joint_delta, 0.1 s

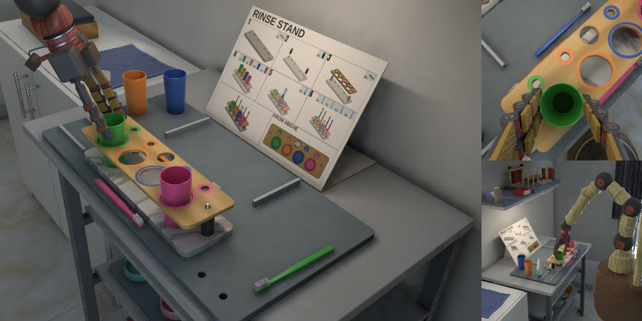R joints 29 -9 52 104 -40 17 71, 440 -289 961, 19 -32 -93, -89 -46 -2, 55. Torso joints 258. Base. Camera -259 -968 1519, 73 39 -56, 49 -87 5

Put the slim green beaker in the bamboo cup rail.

R501502499500501500499515 B500500500
